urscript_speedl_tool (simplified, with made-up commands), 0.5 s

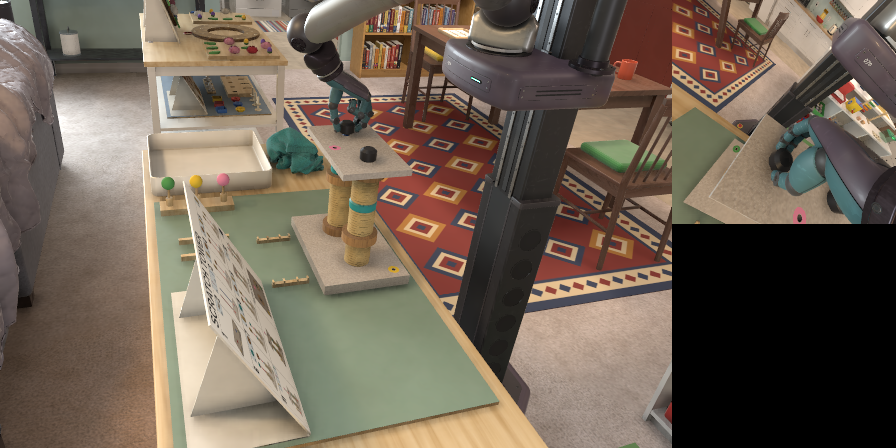R 61 459 1209, 0 100 0, 94 0 34, 29, tips 13 23 125, 23 65 125, 6 67 125, -10 43 56, -22 42 51. Base. Camera 773, 4 51 86, 100 -8 0

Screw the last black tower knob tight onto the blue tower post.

speedl(in_tool([0.000, -0.001, 0.000, -0.01, 0.00, -0.40]), a=5)
rq_move(136)
set_thumb([-0.004, -0.045, 0.006])
set_index([0.003, 0.039, 0.004])
set_middle([0.001, 0.034, 0.005])
set_ring([0.000, -0.004, 0.008])
set_little([-0.001, -0.002, 0.007])
set_base([0.000, 0.000, 0.000])
